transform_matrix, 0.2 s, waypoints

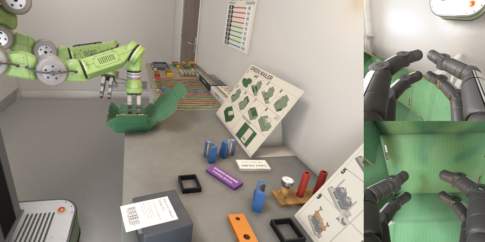R 552 -17 917, -1 2 -100, 0 100 2, 43, tips 18 -30 147, 18 30 146, -18 30 146, -18 -30 146. L 415 178 919, -14 -54 -83, -9 84 -53, 5, tips 19 11 145, 18 -10 145, -18 -10 145, -18 9 145. Base. Camera 539 -1065 1353, 20 89 -41, 98 -18 7
right matrix: -1.000 0.004 -0.008 0.552 0.003 1.000 0.018 -0.017 0.008 0.018 -1.000 0.917; gripper: 0.043; thumb: 0.018 -0.030 0.147; index: 0.018 0.030 0.146; middle: -0.018 0.030 0.146; ring: -0.018 -0.030 0.146
left matrix: -0.986 -0.094 -0.141 0.415 -0.004 0.844 -0.536 0.178 0.169 -0.528 -0.832 0.919; gripper: 0.005; thumb: 0.019 0.011 0.145; index: 0.018 -0.010 0.145; middle: -0.018 -0.010 0.145; ring: -0.018 0.009 0.145
base: 0.000 0.000 0.000

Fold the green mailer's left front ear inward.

right matrix: -1.000 0.002 0.003 0.553 0.002 1.000 -0.003 -0.016 -0.003 -0.003 -1.000 0.874; gripper: 0.044; index: 0.018 0.030 0.147
left matrix: -0.982 -0.103 -0.156 0.412 -0.002 0.841 -0.541 0.180 0.187 -0.532 -0.826 0.915; gripper: 0.000; thumb: 0.019 0.006 0.144; index: 0.018 -0.003 0.143; middle: -0.018 -0.003 0.142; ring: -0.018 0.002 0.143
